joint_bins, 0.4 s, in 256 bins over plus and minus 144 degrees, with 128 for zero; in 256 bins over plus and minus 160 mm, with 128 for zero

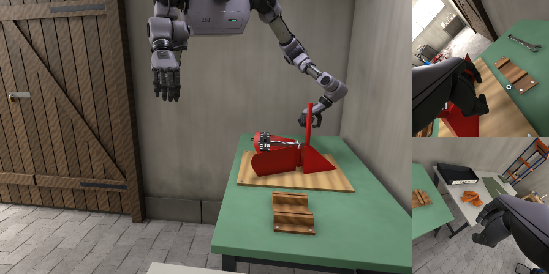R joints 8 5 124 4 -94 3, 474 -290 395, 0 0 -100, 100 0 0, 27, tips 15 26 125, 22 68 126, 5 68 125, -13 68 121, -33 69 109. L joints -23 42 94 74 -90 -124, 175 429 144, 0 -1 -100, 52 85 -1, 15, tips 16 -26 108, 23 -67 110, 5 -43 74, -11 -40 66, -27 -38 59. Torso joints 732. Base. Camera 1311 -422 516, -92 26 -29, 28 96 -3

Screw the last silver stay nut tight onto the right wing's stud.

128 128 128 128 128 128 73 128 128 128 128 128 128 128 128 128 128 128 128 128 128 128 133 118 112 118 130 116 40 128 128 128 128 128 128 128 128 128 128 128 128 128 128 128 128 128 128 128
